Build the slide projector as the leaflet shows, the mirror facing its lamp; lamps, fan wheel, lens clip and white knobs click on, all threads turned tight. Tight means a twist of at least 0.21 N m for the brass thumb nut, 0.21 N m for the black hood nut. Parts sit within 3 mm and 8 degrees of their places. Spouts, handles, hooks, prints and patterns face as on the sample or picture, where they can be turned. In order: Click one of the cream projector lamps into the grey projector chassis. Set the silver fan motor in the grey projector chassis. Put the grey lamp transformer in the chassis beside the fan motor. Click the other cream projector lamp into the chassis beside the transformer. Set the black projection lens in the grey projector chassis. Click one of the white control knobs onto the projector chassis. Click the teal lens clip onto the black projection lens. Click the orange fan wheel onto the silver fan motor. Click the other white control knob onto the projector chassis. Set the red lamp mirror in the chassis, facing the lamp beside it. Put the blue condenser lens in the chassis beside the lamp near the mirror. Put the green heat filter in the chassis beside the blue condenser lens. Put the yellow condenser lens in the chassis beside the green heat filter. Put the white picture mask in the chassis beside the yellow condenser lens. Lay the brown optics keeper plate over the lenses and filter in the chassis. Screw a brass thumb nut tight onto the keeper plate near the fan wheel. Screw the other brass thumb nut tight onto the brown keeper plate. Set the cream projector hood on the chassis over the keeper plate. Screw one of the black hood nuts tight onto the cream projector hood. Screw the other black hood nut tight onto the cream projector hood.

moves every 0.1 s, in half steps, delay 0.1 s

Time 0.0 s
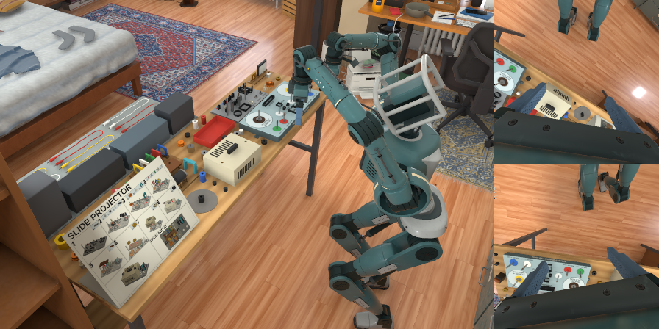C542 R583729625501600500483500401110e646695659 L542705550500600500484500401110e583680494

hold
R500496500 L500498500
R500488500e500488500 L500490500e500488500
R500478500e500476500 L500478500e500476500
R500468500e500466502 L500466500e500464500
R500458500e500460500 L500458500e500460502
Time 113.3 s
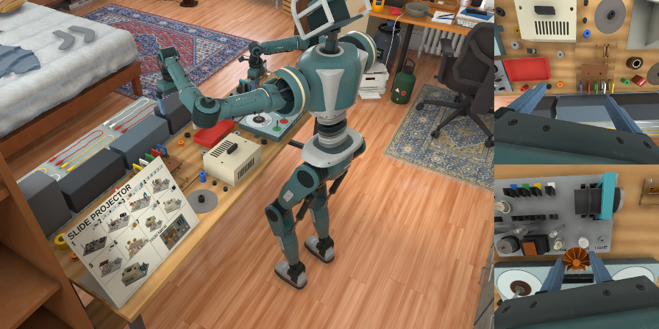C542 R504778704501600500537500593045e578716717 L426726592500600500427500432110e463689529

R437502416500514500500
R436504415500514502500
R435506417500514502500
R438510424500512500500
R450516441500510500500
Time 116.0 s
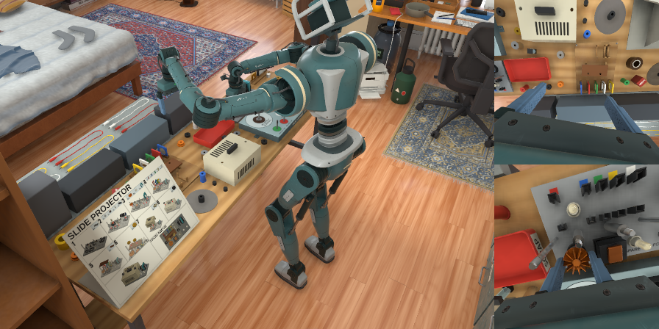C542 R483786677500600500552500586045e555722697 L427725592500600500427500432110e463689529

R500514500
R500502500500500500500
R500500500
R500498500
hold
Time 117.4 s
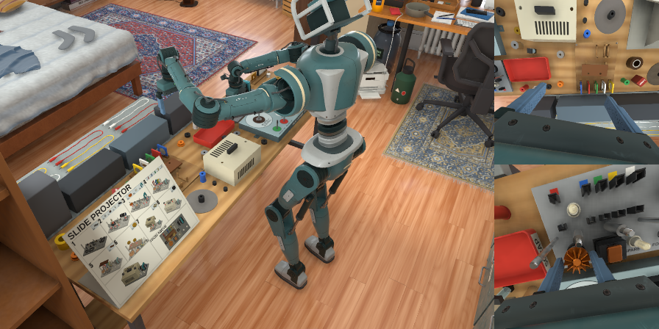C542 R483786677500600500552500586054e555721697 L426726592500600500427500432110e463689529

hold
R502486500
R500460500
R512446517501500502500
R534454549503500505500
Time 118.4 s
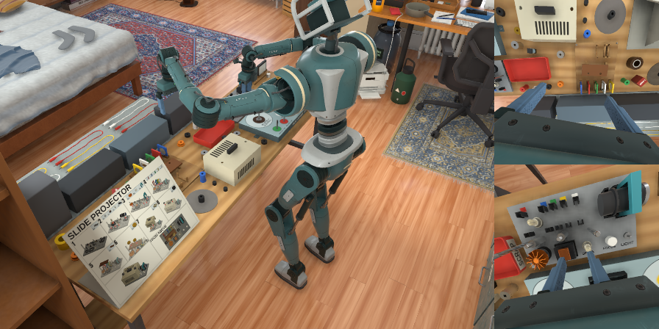C542 R499776702492600505552500586040e576716716 L426726592500600500427500432110e463689529

R553506599504500509500
R551506598504500507500
R549506600506500508500
R546506603506500508500
R544506603506500510500
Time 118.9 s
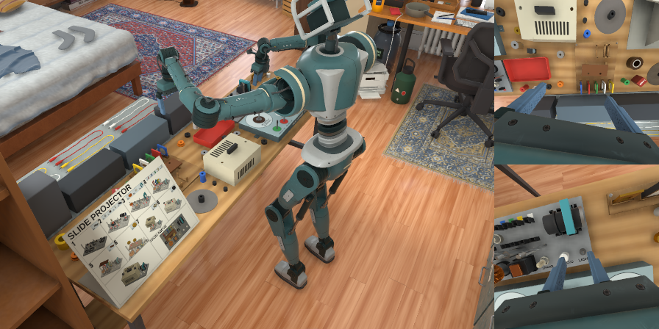C542 R511777728484598509551500586040e595716723 L426726592500600500427500432110e463689529

R543506605506502510500
R542506604506502508500
R537508605506500508500
R535510605506500510500
R533516604506500510500
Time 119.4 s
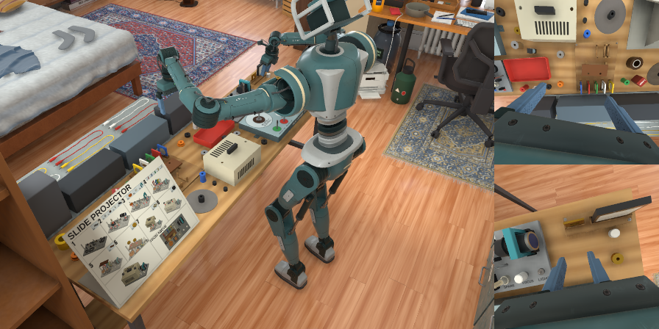C542 R521779757475596514552501586040e605716725 L426726592500600500427500432110e463689529

R531522604506500508500
R523532585505500505500
R514538557503500505500
R506534528
R502518511
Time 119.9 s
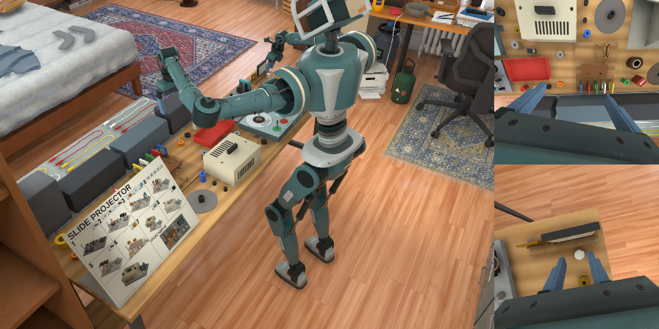C542 R527788776471594517552501586040e602720723 L426726592500600500427500432110e463689529

hold
hold
hold
hold
R500516500
R500534500
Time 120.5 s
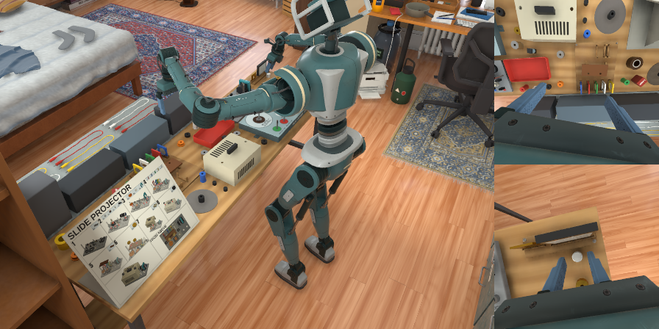C542 R527788776470594517552501585040e601720723 L426726592500600500427500432110e463689529

R499542498
R500536500502500500500
R500522500
R500508500
hold
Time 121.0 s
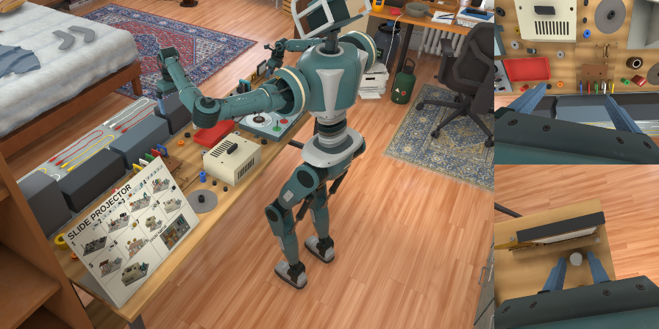C542 R527797776470594518552500586040e599724721 L426726592500600500427500432110e463689529

R500498500500502500460
hold
R500500500500500500500
hold
hold
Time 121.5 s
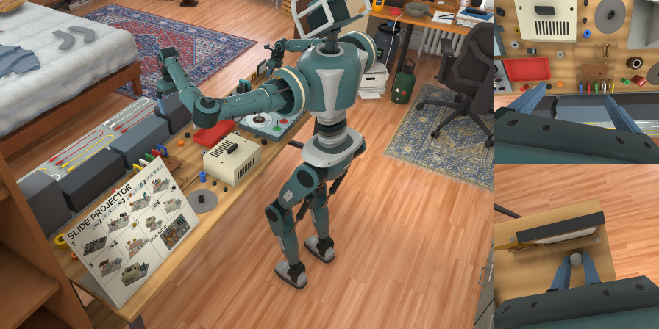C542 R526797776470594518552500585021e599724722 L426726592500600500427500432110e463689529

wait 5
R500502500
hold
hold
R500478500
R499450496
R492428480
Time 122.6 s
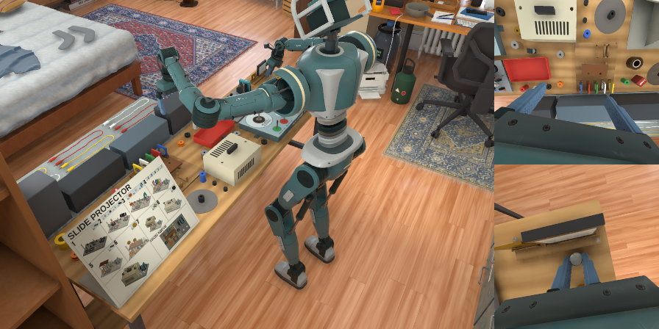C542 R526793776470594518552500585021e600723722 L426726592500600500427500432110e463689529

R486426456
R479442430
R475466412
R471488403e512490503
R468500400
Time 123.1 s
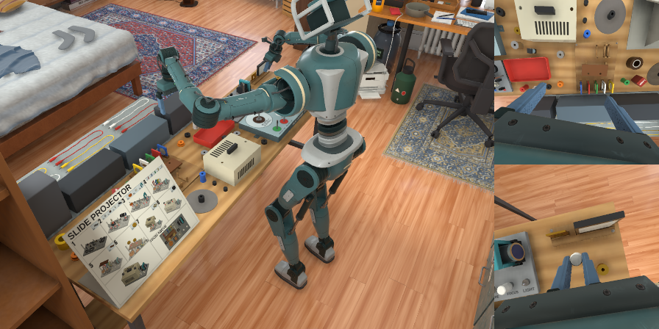C542 R521779757470594518552500585021e609716725 L426726592500600500427500432110e463689529

R468510400
R470514401
R471516403
R472522407500498500500
R478528427
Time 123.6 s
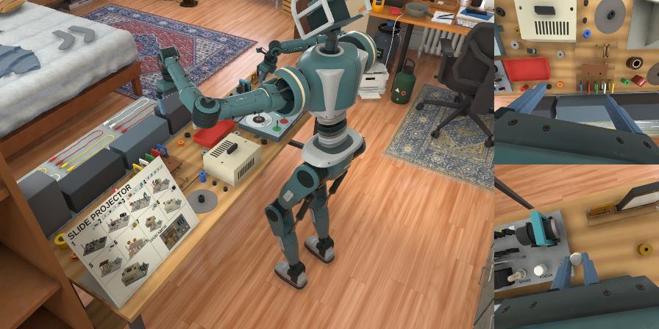C542 R514783731470594518552500585021e604719724 L426726592500600500427500432110e463689529

R486528456
R494518480
hold
hold
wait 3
R500498502
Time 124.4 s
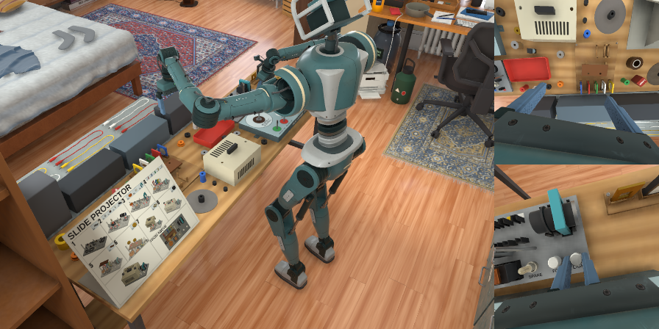C542 R512787725470594518552500586021e602722723 L426726592500600500427500432110e463689529

hold
hold
hold
R502504500
R502508500
R500512500498500500500
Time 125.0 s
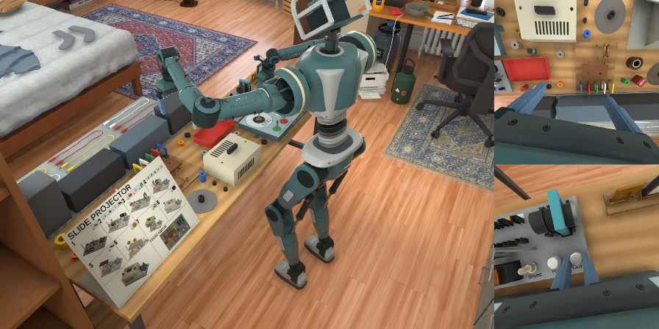C542 R512787725470594518552500586021e602722723 L426726592500600500427500432110e463689529

R500512500
R500512500
R500512500
R500512500
R500512500
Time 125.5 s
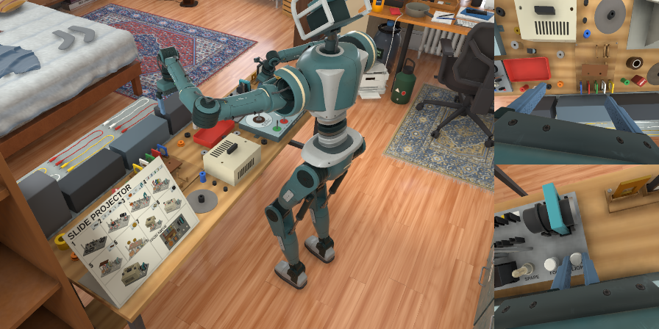C542 R512790725470594517552500586021e602723722 L426726592500600500427500432110e463689529

R502512500
R502518500500500500500
R502522500
R502526500
R502532500
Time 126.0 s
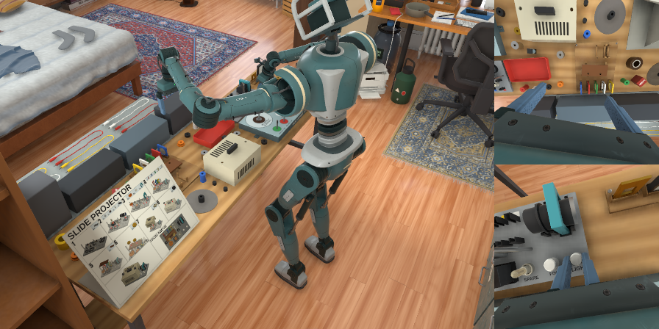C542 R512790725469593518552500586021e602724722 L427726592500600500427500432110e463689529

hold
hold
hold
R502514500498500500500
R502500500500500500500
R500496500
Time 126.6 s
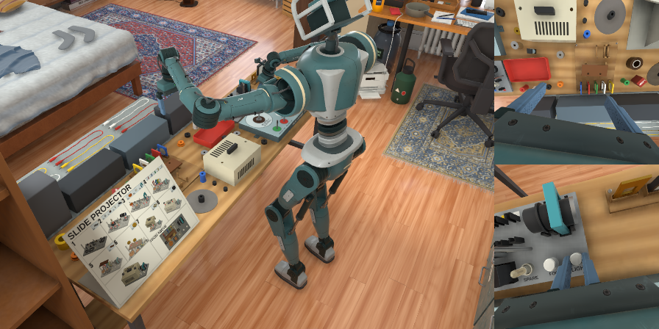C542 R512790725469593518551500586021e603724722 L426726592500600500427500432110e463689529

hold
hold
hold
R500496500500500502510
hold
hold
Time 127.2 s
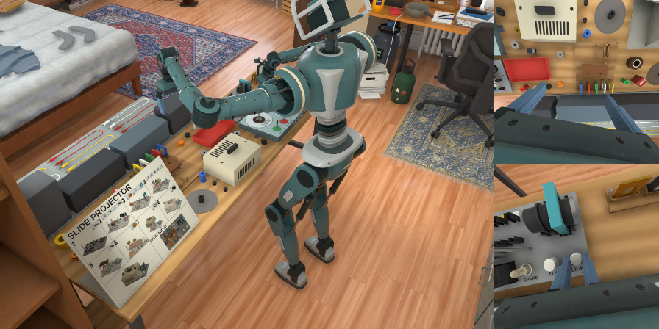C542 R512790725468593518551501586028e603724722 L426726592500600500427500432110e463689529

hold
R500496500 L498504500500500500460
R502472500 L484522500500496500460
R508444502499500498500e506466512 L465544502500490500460
R534430512497500495500 L448568504500486500460
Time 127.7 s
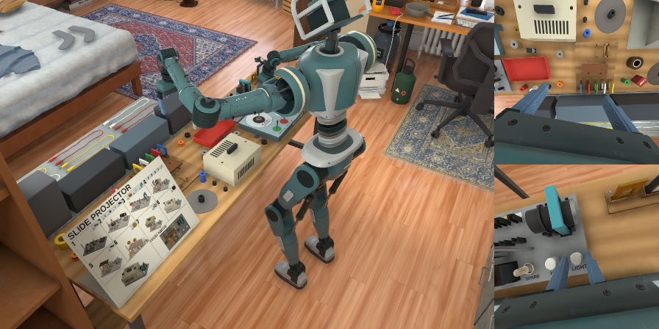C542 R513786725468593518551501586031e604720723 L424729592500600500428500430092e463689530

R565432521496500493500 L437582504500482500460
R590446527494500490500 L433586505500482500460
R602462530493500488500 L435586505500482502460
R609476534493500488500 L437592504501484502463
R609482534493500488500 L444596503501486502500e478506548
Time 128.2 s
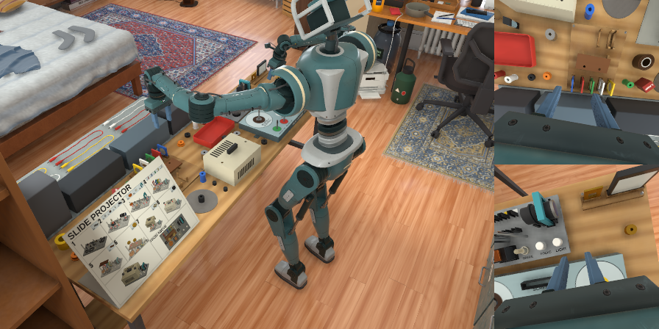C542 R533771732476596514551500586031e624711725 L407750593501600499440500420047e458690540

R611486534493500488500 L452600503501488502500
R611488534493500488500 L464598504500490502500
R611488534493500488500 L479586501500494500500
R609488534493500488500 L489564502
R611488534493500486500 L496534501
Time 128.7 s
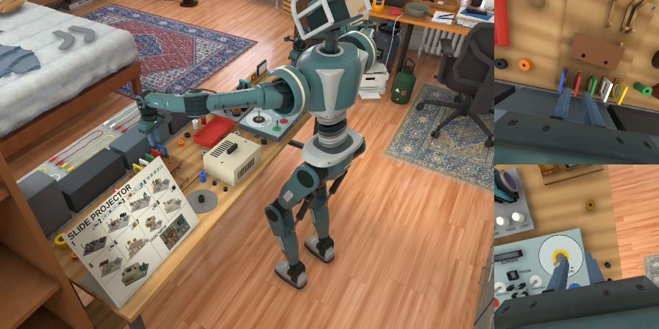C542 R559768740485598508551501586031e641706721 L398773593500600499447500415024e454694550

R611488534493500486500
R609486534493500488500
R608488531493500488500 L500500500
R590490527494500490500 L500500500500498500500
R565492519496502493500
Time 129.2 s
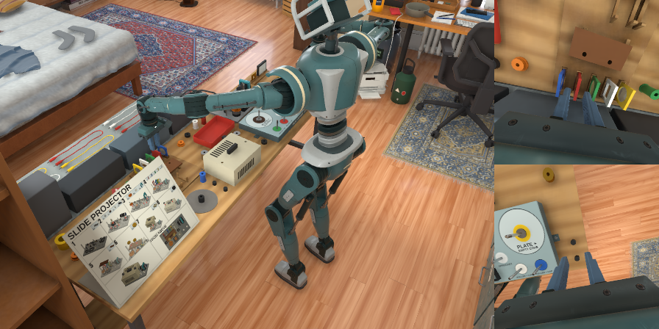C542 R589764750496600502551500586031e657701713 L397778593500600500447500415024e453696551

R535496510497502495500 L500500500
hold
hold
hold
hold
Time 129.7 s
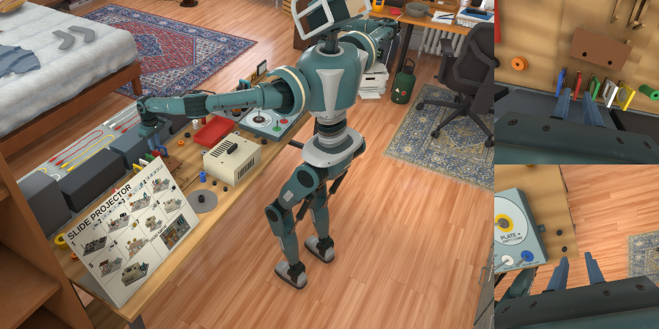C542 R597763753499600500552501585031e660700710 L397778593500600500448500414024e453696551

hold
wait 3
L500518500
L499536498
L499544498
L498538500
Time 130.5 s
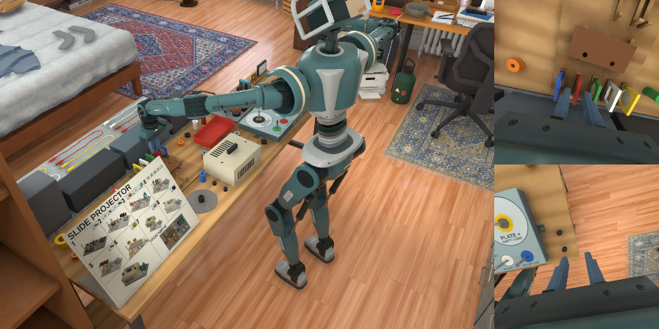C542 R597763753500600500552500586031e660700711 L397784593500600500448500415024e453699553

L502522500
hold
L500500500
L500500500500500502476
hold
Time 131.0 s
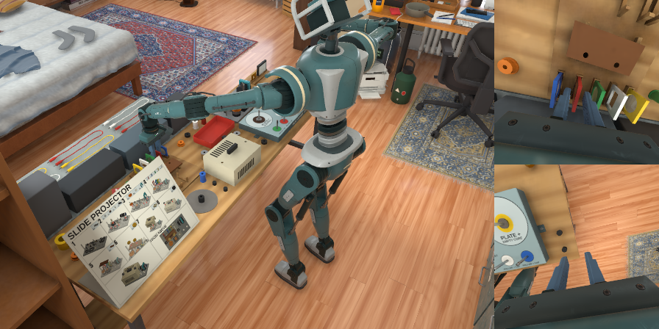C542 R597763753500600500552500585031e660700711 L397786593500600500448499415024e453700554

hold
L498500500
hold
hold
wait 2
L500474500
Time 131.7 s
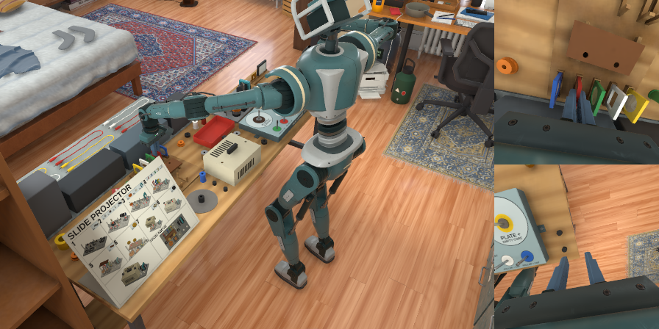C542 R597763753500600500552500585031e660700711 L397786593499600499448499415005e453700554

L501444502
L511420515
L524414530
L541434555
L555458574500500498500
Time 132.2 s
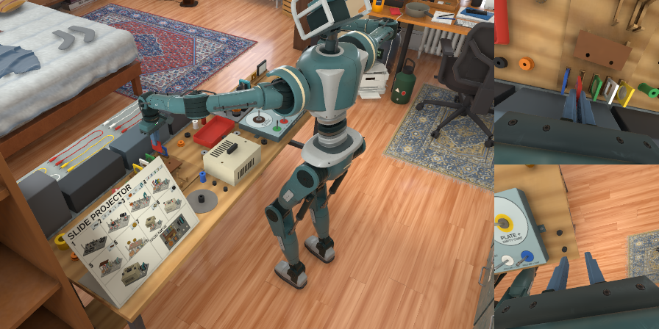C542 R597763753500600500552500585031e660700711 L400770598499600500448499414005e454693549

L563480584
L566494587
L566506587e492492545
L564510587e492490554
L566510589e492494560
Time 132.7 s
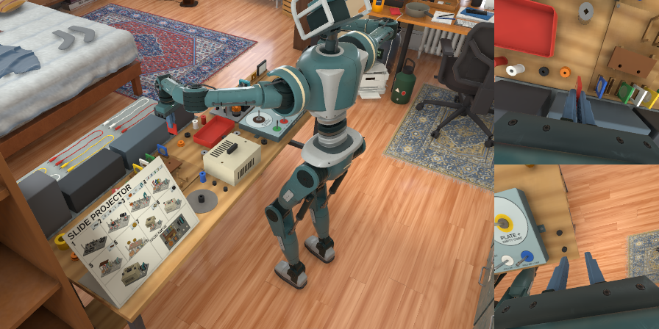C542 R597763753500600500552500585031e660700711 L415766618500600500448499414005e452692556

L566510587e496494563
L566510587
L566510587
L564512587
L564512587
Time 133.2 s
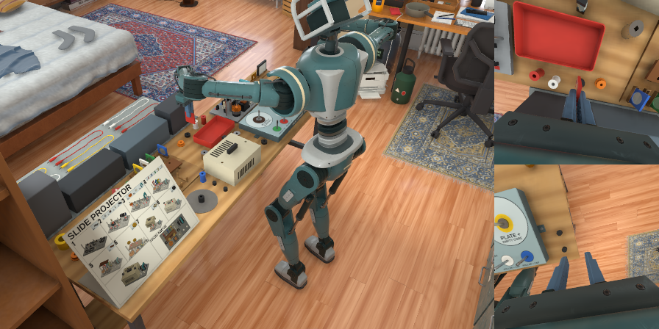C542 R597763753500600500552500586031e660701711 L434770644500600500448499415005e451691578

L564510587e513504577
L566510589e519500585
L564510587
L564512587
L563512584
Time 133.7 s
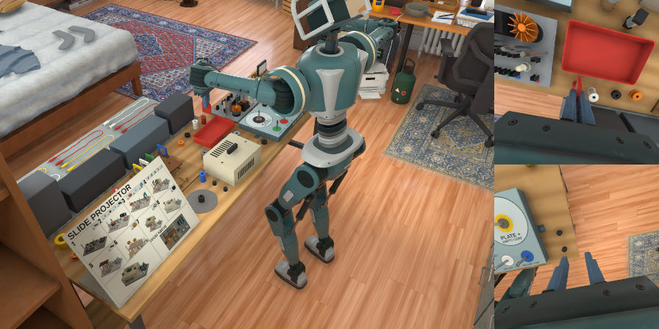C542 R597763753500600500552500585031e660700711 L451773668500600500448499415005e456693600

L561514582
L548514567e536514564
L533516545e528510546
L515510522
hold
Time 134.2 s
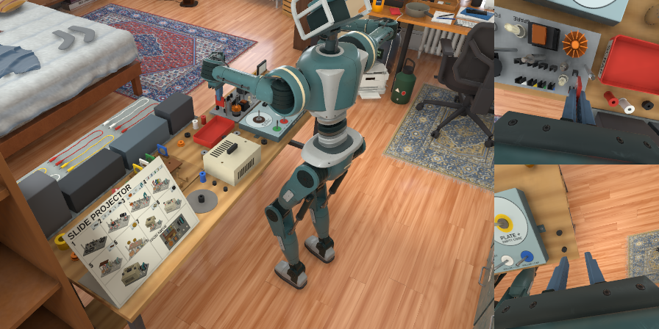C542 R597763753500600500552500585031e660700711 L463776685500600500448500415005e464697614

L500500500
hold
hold
L498504500500498500500
L498510500
L498512500
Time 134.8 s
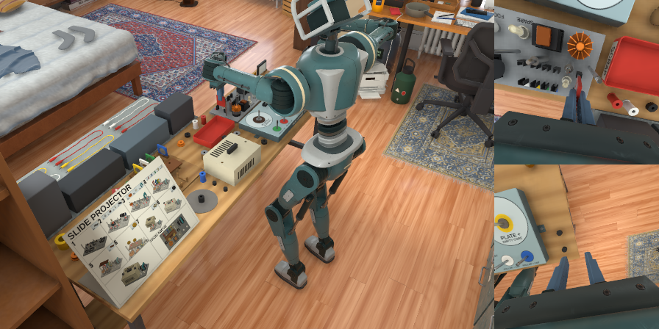C542 R597763753500600500552500585031e660700711 L463777686500600500449500414005e464698615

L498512500
L500510500
L500512500
L500512500
L500512500
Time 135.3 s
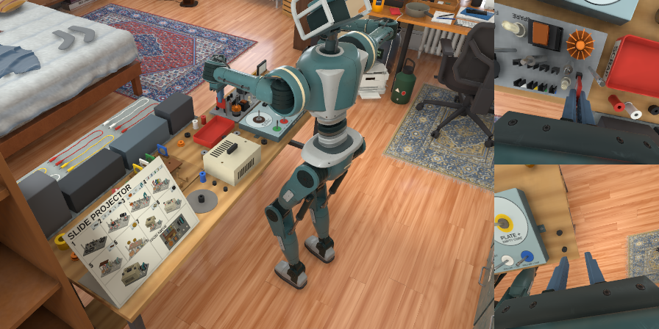C542 R597763753500600500552500585031e660700711 L463781686500600500449500414005e465700616

L500510500
L500510500
L500512500
L500512500
L500512500
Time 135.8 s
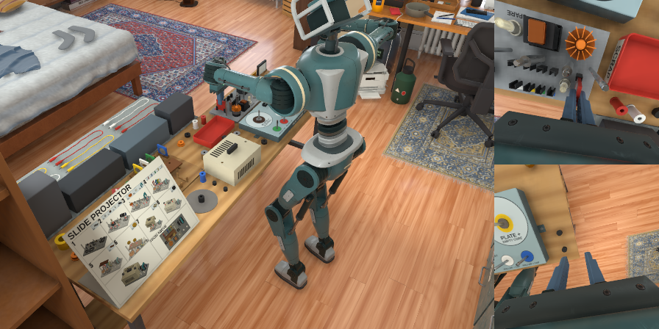C542 R597763753500600500552500585031e660700711 L463784686500600500449500414005e465702616

hold
hold
hold
L500502500500500500510
hold
hold
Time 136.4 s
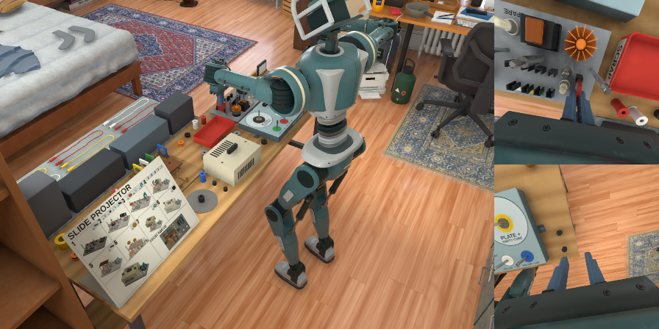C542 R597763753500600500552500585031e660700711 L463785686500600500449500414009e465702616

hold
L500490500
L500462500
L495440495500504500500
L483434477500512500500e480456471
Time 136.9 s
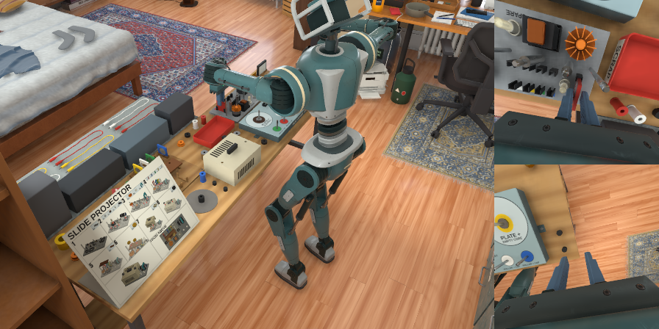C542 R597763753500600500552500585031e660700711 L463780686500600500449500414015e464699615

L469446458500522500540e472460454
L456468443500530500540e467476441
L450490433498536500540e468488435
L448500431498538500540e471494432
L449502429500538500532e473496430
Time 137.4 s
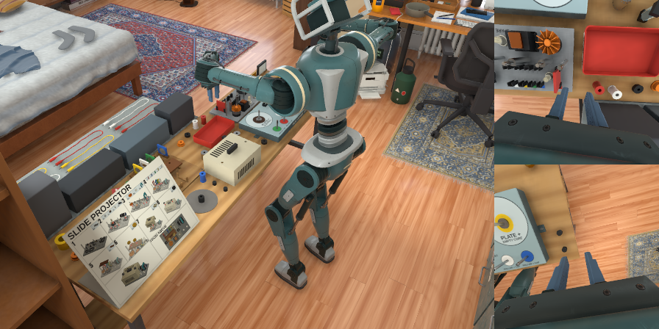C542 R597763753500600500552500585031e660700711 L453770672499600500429500430040e456692599

L447504428500538500500e477502433
L446504430500540500500e481502432
L448504431500540500500e485498439
L448504431498538500500e489500440
L448504431498538500500e491506440
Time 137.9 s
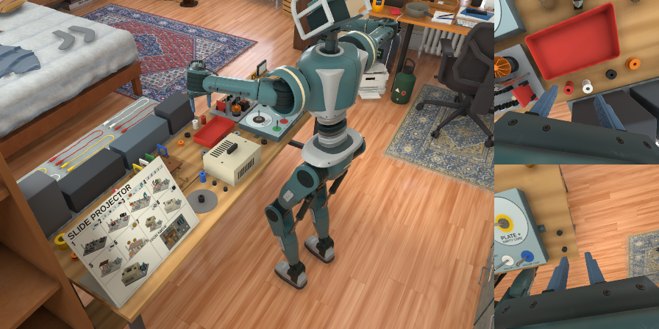C542 R597763753500600500552500586031e660701711 L439771653499600501409500460068e451692581

L446504430500538500500e494506439
L447506428500538500500e497502444
L448504431500538500500
R500500500 L446504430500540502500
L446504430500538502500
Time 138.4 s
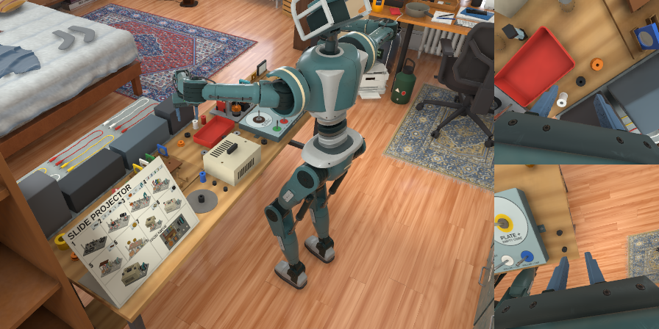C542 R597763753500600500552500585031e660701711 L426772634500600501400500494068e451694566

L446506430500538500500
L448506431500538500500
L448506431500538500500
L446506430500540502500e505502468
L446508430500540502500e503500476
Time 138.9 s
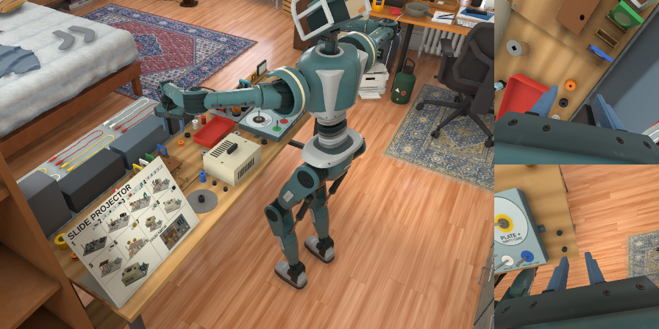C542 R597763753500600500552500585031e660701710 L412774615500600501404500529068e452696554

L451512435500536500500
L462518450498528500500
L476516470500518502500
L491510488500508502500
hold
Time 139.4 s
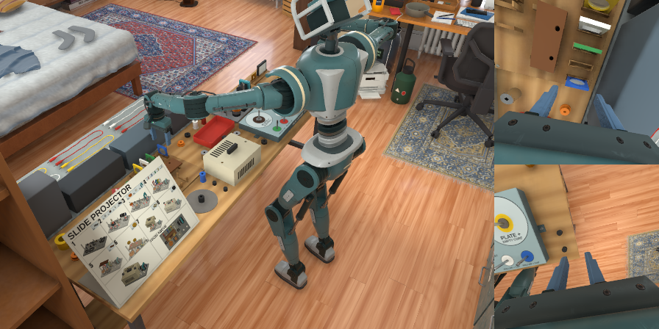C542 R597763753500600500552500585031e660700711 L402777601499600501415499552068e453698551

hold
L500518502
L500536502
L502544500
L500538500
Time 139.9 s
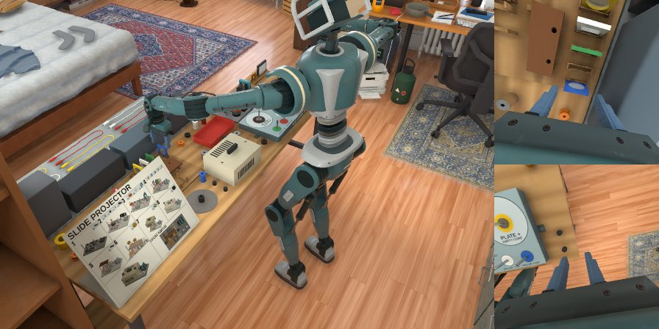C542 R597763753500600500552500585031e660700711 L402782601499600500415499552068e453700553

L500522500
hold
hold
L500498500500500500460
L500500500500500500460
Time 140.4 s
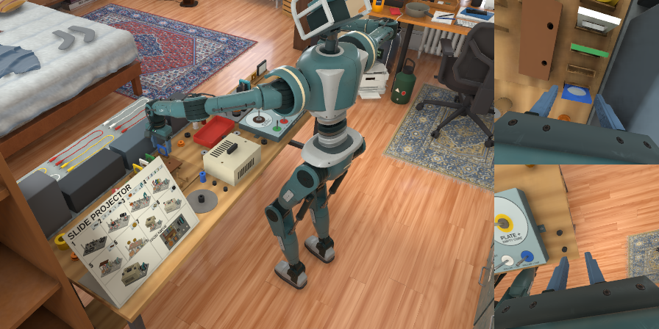C542 R597763753500600500552500585031e660700711 L402786601499600500415499552068e453701554

L500500500500500500460
L500500500500500500460
L500500500500500500490
L500500500500500500490
L500500500500500500490
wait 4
L500472502
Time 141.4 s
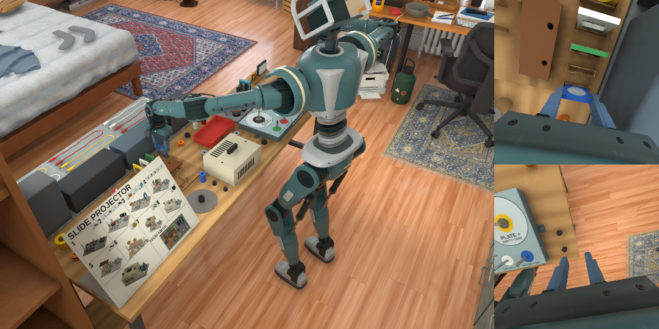C542 R597763753500600500552500585031e660700711 L402786601499600500415499552049e453701554

L504444507
L523432532
L544436557e501470506
L558450577e495474523
L564466585e494478534
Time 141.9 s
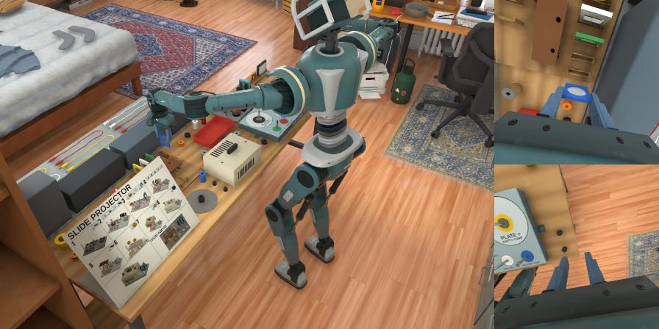C542 R597763753500600500552500585031e660700711 L408772610499600500415499552049e453695554

L564480587
L564488587
L566492589500498498500
L567492592
L566492589e500488570
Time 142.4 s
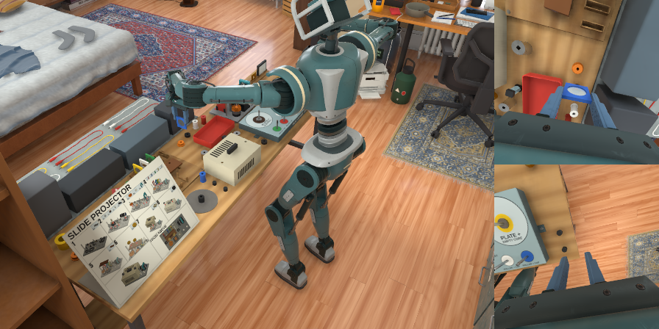C542 R597763753500600500552500585031e660700711 L425768634500600500414500551049e451693568

L566492589
L567490590
L566492589
L566492589e517496586
L566492589500500500500e523494585
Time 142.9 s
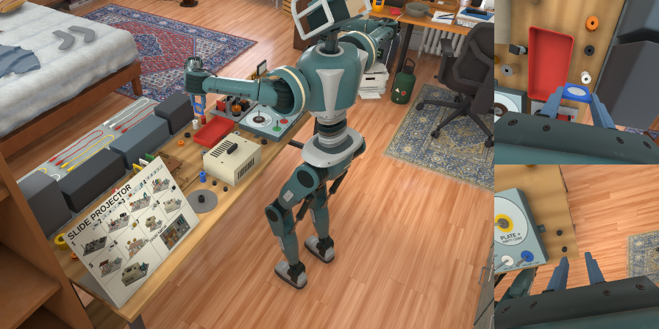C542 R597763753500600500552500586031e660700711 L441766656500600500414500551049e452692584

L565492591e529498587
L567494592e535502586
L566500589
L566508589
L561528584
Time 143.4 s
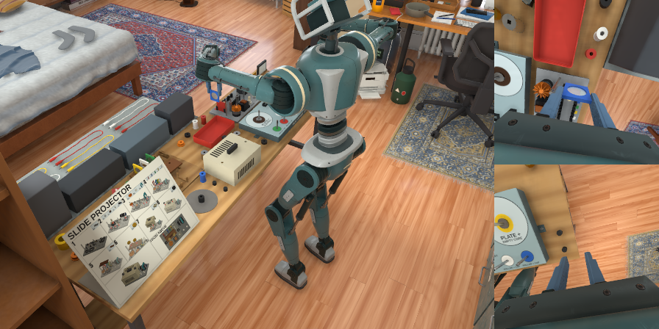C542 R597763753500600500552500585031e660700711 L460765683500600500414500551049e463693613

L554542576
L538552550
L517550524e527526527
L504534507
hold
